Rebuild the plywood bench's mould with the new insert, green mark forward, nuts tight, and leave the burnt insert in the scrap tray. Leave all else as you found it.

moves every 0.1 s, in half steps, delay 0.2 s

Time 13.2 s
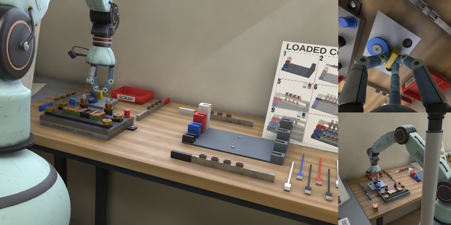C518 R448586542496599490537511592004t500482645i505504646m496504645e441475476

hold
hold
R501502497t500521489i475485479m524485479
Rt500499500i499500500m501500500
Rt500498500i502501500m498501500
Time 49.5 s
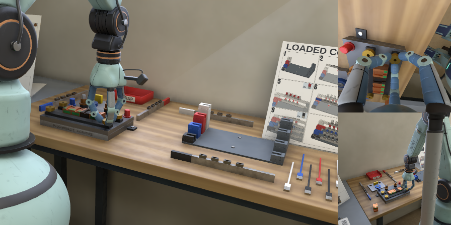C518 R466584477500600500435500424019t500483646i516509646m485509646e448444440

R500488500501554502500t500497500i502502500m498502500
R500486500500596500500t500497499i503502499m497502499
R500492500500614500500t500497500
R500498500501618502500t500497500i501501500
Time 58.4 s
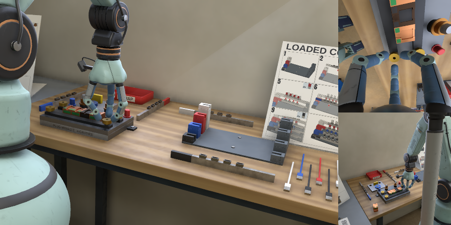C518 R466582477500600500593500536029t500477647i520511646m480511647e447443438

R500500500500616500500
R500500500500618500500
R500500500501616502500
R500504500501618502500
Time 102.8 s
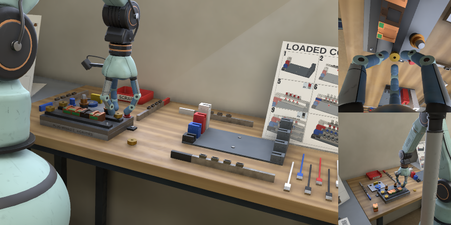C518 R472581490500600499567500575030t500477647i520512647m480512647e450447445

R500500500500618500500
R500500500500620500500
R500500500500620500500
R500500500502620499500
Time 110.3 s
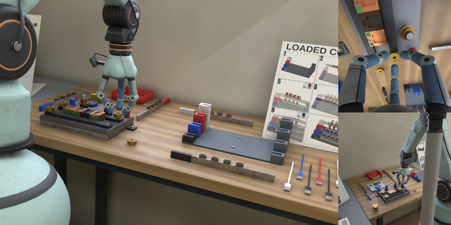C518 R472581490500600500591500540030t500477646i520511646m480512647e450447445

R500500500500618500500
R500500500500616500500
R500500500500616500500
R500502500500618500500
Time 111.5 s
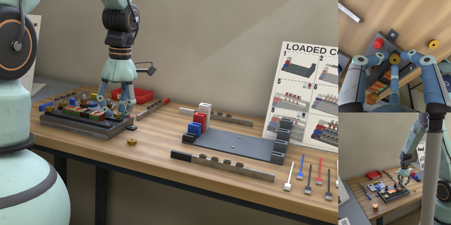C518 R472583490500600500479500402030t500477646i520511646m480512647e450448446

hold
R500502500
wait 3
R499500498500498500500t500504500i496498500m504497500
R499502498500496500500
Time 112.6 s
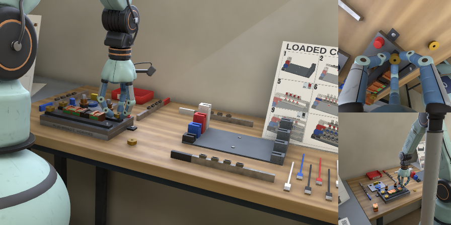C518 R472583490500600500484500401022t500481646i517510647m484509647e450448446

R500500500500406500500t500504498i495496497m507497496
R500500500500396500500i494496497
R500500500500390500500i495496497
R500498500500388500500
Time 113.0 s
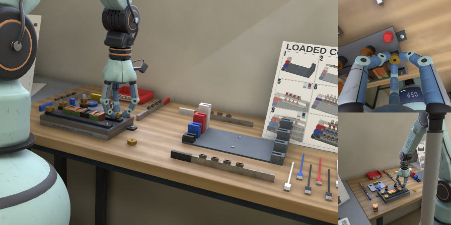C518 R472583490500600500541500409021t500482646i516510646m484508647e450448446

R500498500500388500500m507498497
R501500502502390499500
R501500502502390499500
R498498501500388500500
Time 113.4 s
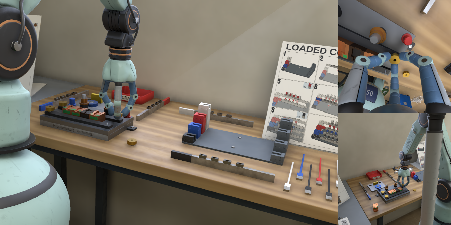C518 R472583490500600500595500468021t500482646i516510646m484508647e450448446

R498498501499388498500
R500500500499390498500
R500498500500390500500
R500498500500390500500
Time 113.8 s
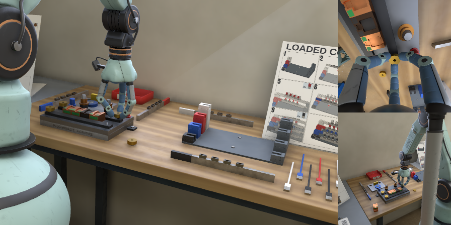C518 R472583490500600500587500549021t500482646i516510646m484509647e450448446

R500500500500392500500
R498498501500390500500
R498498501500390500500
R500500500502392499500
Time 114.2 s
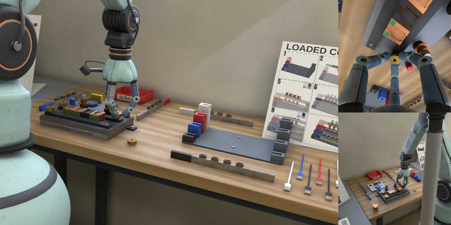C518 R472583490500600500522500598021t500482646i516509646m485509646e450448446

R500500500502390499500
R500500500499390498500
R500500500499390498500
R498500501500390500500
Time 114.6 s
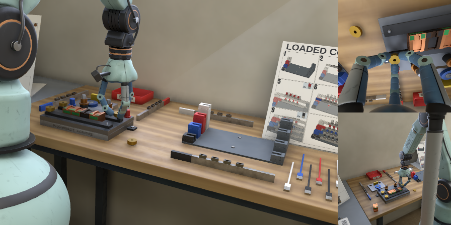C518 R472583490500600501443499582020t500482646i516509646m485509646e450448446

R500500500500392500500
R500500500502390499500t500504498m505497498
R500500500502390499500
R500498500499390498500
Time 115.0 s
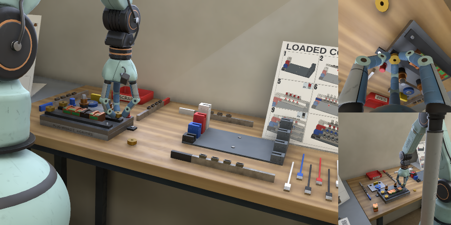C518 R472583490500600500401500514021t500482646i517509646m485509646e450448446

R500498500499388498500
R500500500500396500500
R500498500500436500500
R500494500502476499500
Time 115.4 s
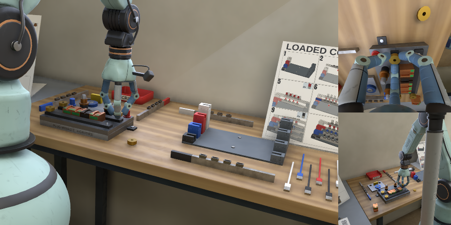C518 R472583490500600500422500437021t500482646i516509646m485509646e450448446

R500488500
R499484498500500500500
R500484500
R500486500
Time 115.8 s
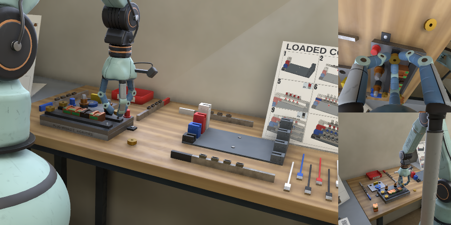C518 R472581490500600500436500423021t500482646i516509646m485509646e450447445

R500490500
hold
hold
hold
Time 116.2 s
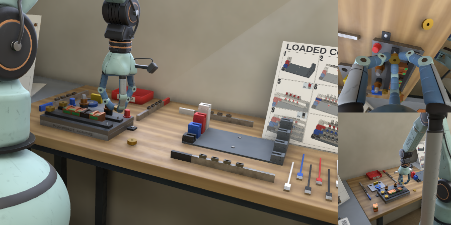C518 R472579490500600500436500423021t500482646i516509646m485509646e449446443

R506500498500516500500
R513500494500536500500i494498498m505496497
R522500490500560500500
R530502487500578500500
R533502484500590500500
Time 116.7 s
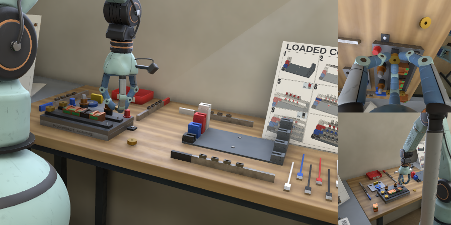C518 R473579489500600500427500432021t500482646i516509646m485509646e449446443

R535500483498594501500
R536500485498598501500
R537502484500598500500
R535502483500596500500
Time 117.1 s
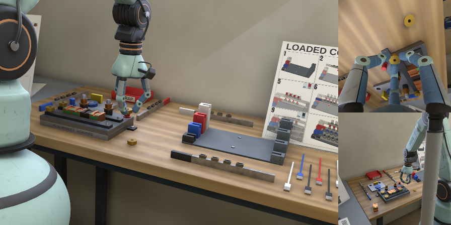C518 R480579486500600500401500489021t500482646i516509646m484508646e452446442

R533502484500596500500
R531506486500598500500
R525512487500598500500
R515522494500598500500
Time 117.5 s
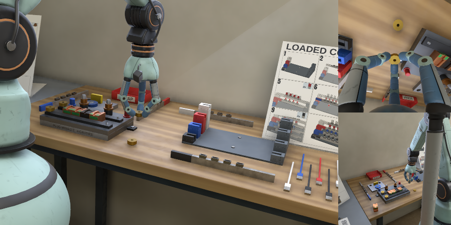C518 R488579482500600500420500560021t500482646i516509646m484508646e456447441

R506530498500594500500
R502536499498594501500i495496497m505498498
R502534499498588501500
R500528500500572500500
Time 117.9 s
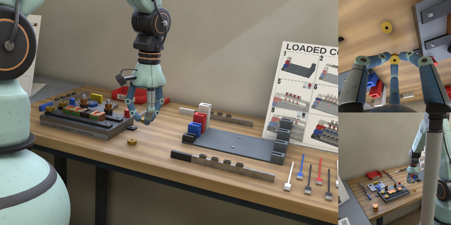C518 R491584481500600500480500598021t500482646i516509646m484508646e459449443

R500522500502550499500
R500522500502528499500
R499522498
R500514500
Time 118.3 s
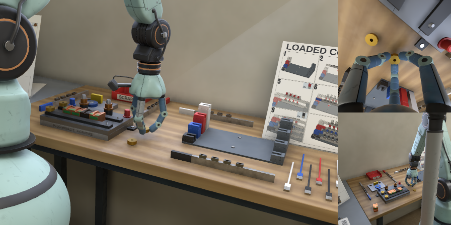C518 R491590481500600500533500594021t500482646i516509646m485509646e462453447

hold
hold
Ri496498499m504498499
Rt500501500i499499500m501499500
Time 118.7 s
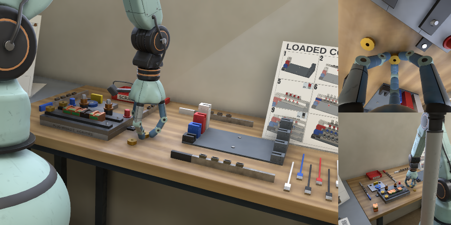C518 R491594481500600500537500593020t500482646i516509646m485509646e463455449

Rt500499500i501500500m499500500
Rt500497500i503501500m497501500
Rt500495500i504502500m496503500
Rt500494500i505503500m494503500
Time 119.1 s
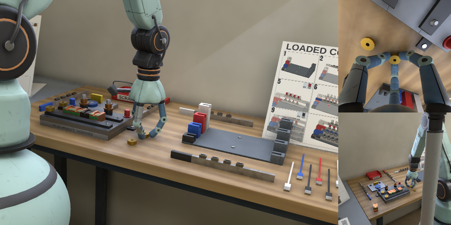C518 R491593481500600500537500593022t500481646i517509646m484509647e463455448

Ri503503500m496503500
hold
R500498500m499501500
R500488500
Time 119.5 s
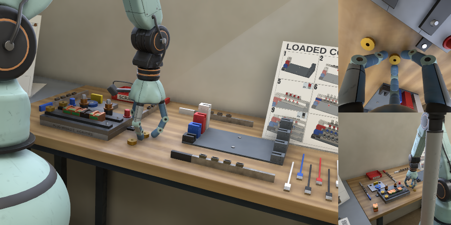C518 R491593481500600500537500593034t500475646i522512646m479512647e463455449

R500472500
R500452500
R500436500
R500430500
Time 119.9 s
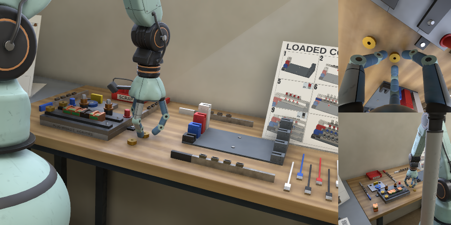C518 R491590481500600500537500593036t500474646i522513646m478513647e462453447

R500432500
R500446500
R500462500
R500482500
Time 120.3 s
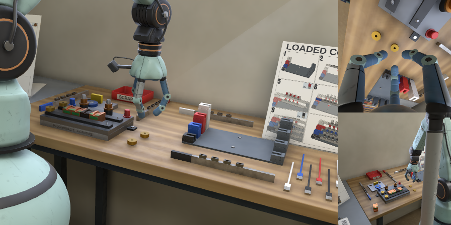C518 R491576481500600501537499593036t500474646i522513646m478513647e456446439

hold
hold
R500500500i501500500m499500500
Rt500492503i507504503m493504502
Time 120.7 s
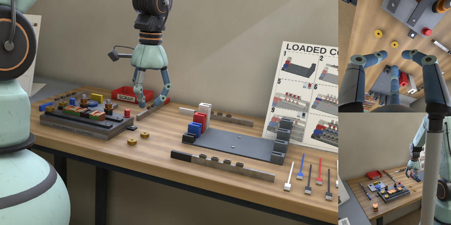C518 R491571481500600500537500593036t500474646i522513646m478513647e454444436

Rt500474506i523513505m477513505
Rt500460503i538522502m462522502
Rt500457497i540523497m461523497
Rt500470495m473516495
Rt500484496
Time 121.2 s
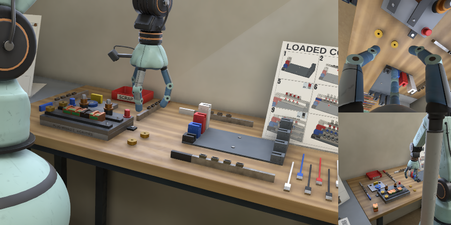C518 R491571481500600500537500593086t500449652i544525652m456525652e454444436

hold
hold
hold
R493500507500492500500t500506500i495497500m505497500
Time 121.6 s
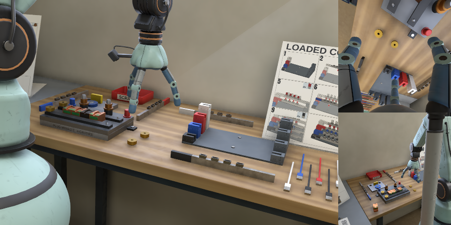C518 R491571481500600500537500593142t500419647i570540647m430541647e454444436

R483500514500482500500t500513500i490494500m510494500
R472502522500470500500t500512500i491495500m509494500
R462502526500460500500t500509499i491495499m509495499
R458502531500454500500t500506499i491495499m509495499
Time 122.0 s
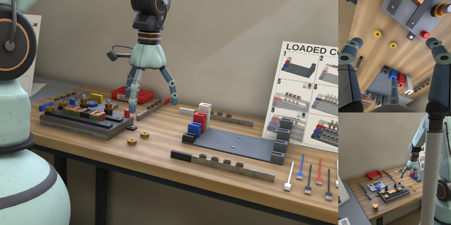C518 R490571482500600500531500595134t500425647i565537647m435538647e453444436

R453500535500452500500t500505500i491495500m509495500
R453500535501452502500t500505500i490494500m510494500
R452502536501450502500t500507500i489494500m510494500
R453502535500450500500t500508500i490494500m510494500
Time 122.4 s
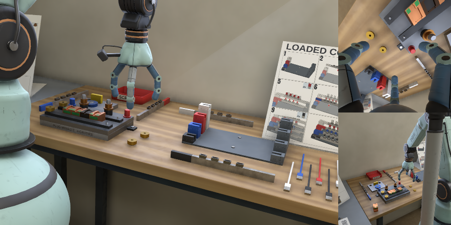C518 R481571489500600500499500600109t500436646i553531647m447531647e450444439

R453502535500450500500t500509500i490494498m510494498
R455502534500452500500t500508500i490494493m510494494
R460502530501458502500t500508500i490494490m510494490
R470500523501468502500t500509499i489494488m511494488
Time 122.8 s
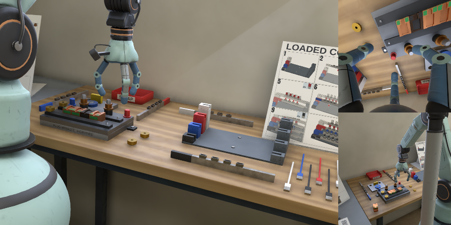C518 R470572496500600500461500592084t500445646i541523646m459524646e447445442

R480500516500478500500t500512494i490494493m510494492
R488500508500488500500t500512490i495497496m508496496
Rt500512488i497498499m503499499
Rt500511492i497498499m503499499
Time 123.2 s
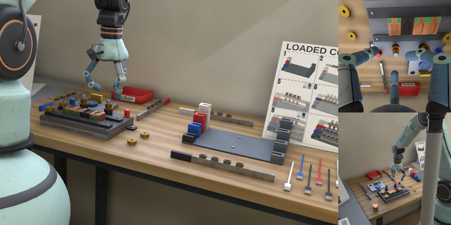C518 R464572502500600500440500580054t500457644i527515634m473515634e445446445

Rt500508496
Rt500501502i498499499m502498499
Rt500496503i496498498m505497498
Rt500499499i500500501m500500501
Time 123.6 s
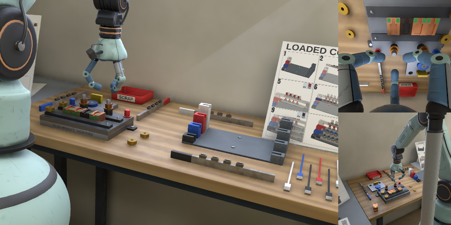C518 R463572502500600500438500578038t500472633i523513632m477514632e444446445

Rt500504498i501501501
Rt500505498m498501501
hold
hold
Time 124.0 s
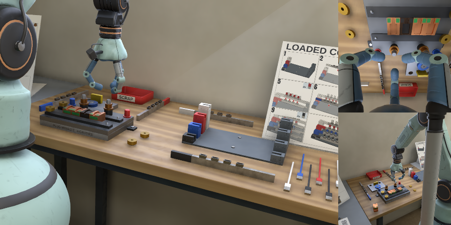C518 R463572502500600500438500579036t500471633i521512632m479512633e445446445

hold
R500516500
R500532500
R500550500
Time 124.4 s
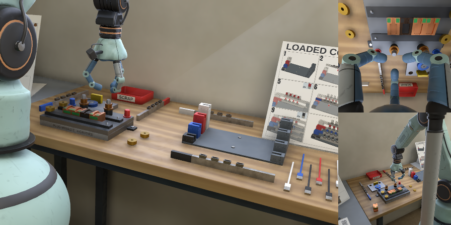C518 R463572502500600500438500579035t500474633i522513633m478513633e445446445

R502558499
R502554499
R500540500
R500532500
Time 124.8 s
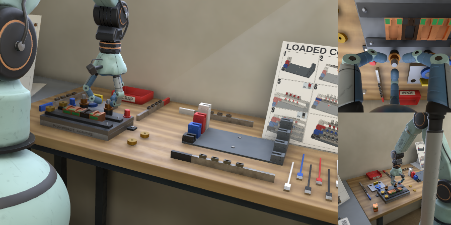C518 R463583502500600499438500579035t500474633i522513633m478513633e447450451

R500524500
R500514500
hold
hold
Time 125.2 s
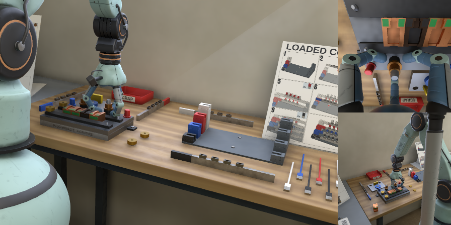C518 R463590502500600500438500579035t500475632i522513633m478513633e448454456

Rt500504500i496497500m504497500
hold
Rt500504500i496497500m504497500
Rt500503501i495498500m505498500
Rt500503500i495498500m505498500
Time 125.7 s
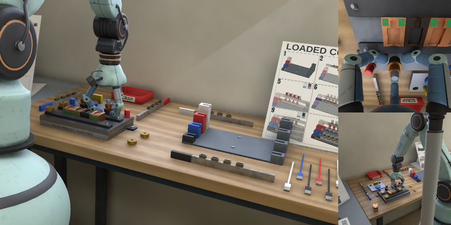C518 R463590502500600500438500579029t500478632i520511633m481511633e448454456

Rt500503500i495498500m505498500
Rt500504500i500500499m500500499
Rt500501499i497498498m503498498
Rt500503497i494496495m507496495
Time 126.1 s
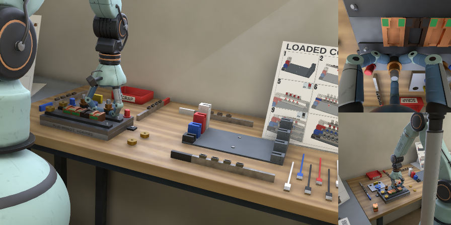C518 R463590502500600500438500579021t500481633i516509633m484509633e448454456

Rt500505496i490494494m510494494
R500498500
R500486500
R500470500
R500462500
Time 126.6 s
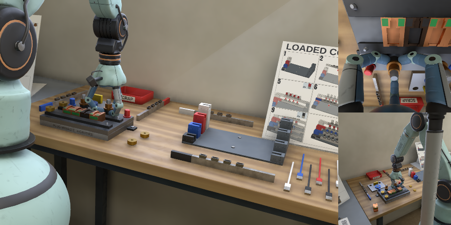C518 R463589502500600500438500579019t500481632i515508632m486508632e448454456

R500458500
R500456500
R500456500
R502456499
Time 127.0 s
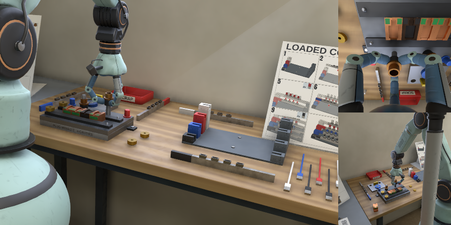C518 R463581502500600500438500579019t500481632i515508632m486508632e447450451

R509456499
R539464500
R572478499
R595490500
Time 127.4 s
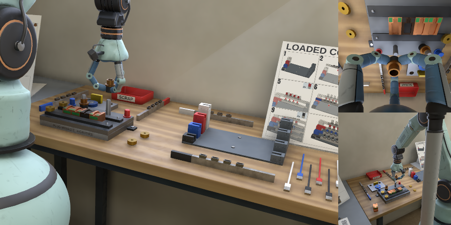C518 R465571502500600500438500579019t500481632i515508632m486508632e445446445

R602498500
R607500499
R604506499
R581536497
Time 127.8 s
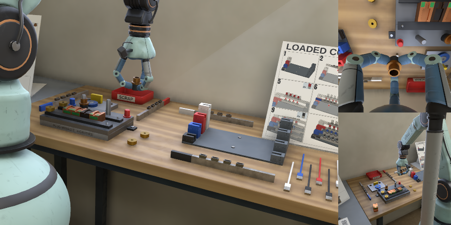C518 R485569502499600500438500579019t500481632i515508632m486508632e452448445

R556568500
R527588501
R508592502
R500576500
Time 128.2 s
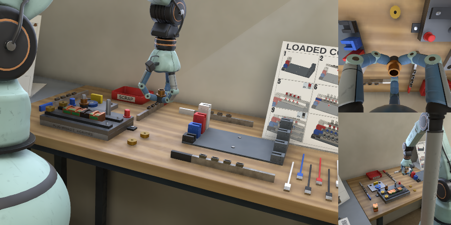C518 R501579501499600500438500579019t500481632i515508632m486508632e462455450

R497554499
R497538499
R497528499
R500512500
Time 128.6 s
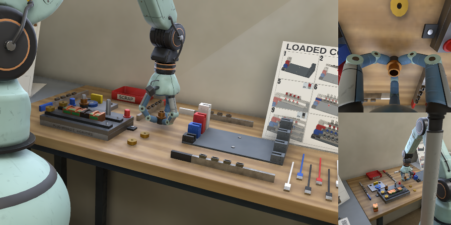C518 R501594501499600500438500579019t500481632i515508632m486508632e468464457

R500504500
hold
hold
Rt500504497i494496496m506497496
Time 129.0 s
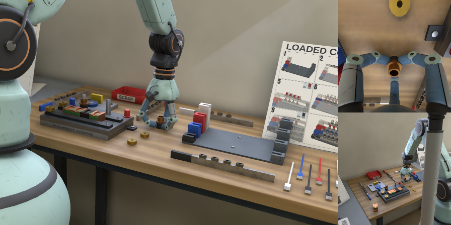C518 R501597501500600500438500579019t500481632i515508632m486508632e469466459

Rt500502499i498499499m502499499
Rt500499500i501501500m499500500
Rt500497500i503502500m497501500
Rt500495500i504502500m496502500
Rt500493501i506504500m493505500
Rt500497500m495504500
Rt500499500i503502500
R500496500
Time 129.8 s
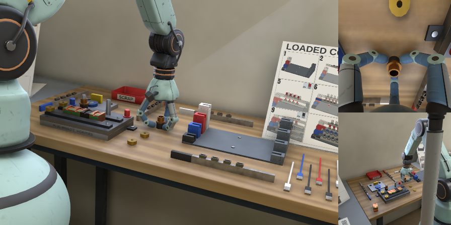C518 R501597501500600500438500579030t500475632i519511632m481510632e469466459

R500482500500498500500
R500462500500494500500
R500434500500484500500
R493414497500472500500
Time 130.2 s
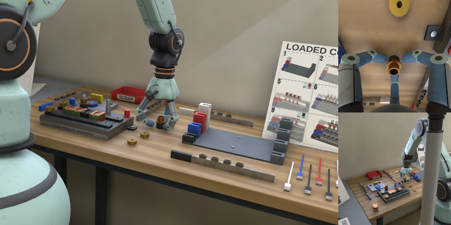C518 R501595501500600500438500578036t500474632i522513632m478513632e468465458

R466422487500462500500
R435442477500454500500
R411470469500456500500
R403492465500460500500
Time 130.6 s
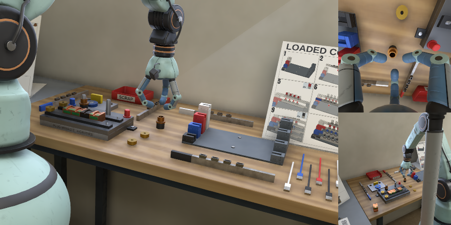C518 R498580500500600500424500565036t500474632i522513632m478513632e462455451

R402504463498462501500
R410512468498464501500
R443524481498474501500
R478534493498486501500
